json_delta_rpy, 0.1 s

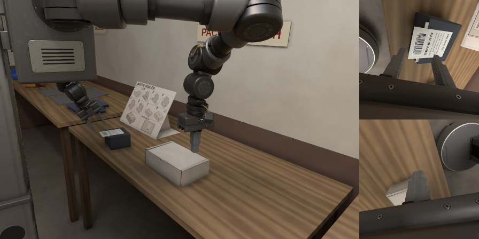R 416 -237 232, 1 1 -100, -100 1 -1, 0. L 275 403 128, 47 -1 -88, 88 -1 47, 50. Base. Camera -42 -848 583, 51 80 -32, 85 -53 4

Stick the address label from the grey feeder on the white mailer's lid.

{"left": {"position": {"x": 5.0, "y": 1.7, "z": -8.2}, "rotation": {"roll": 0.5, "pitch": 0.0, "yaw": -0.5}}}
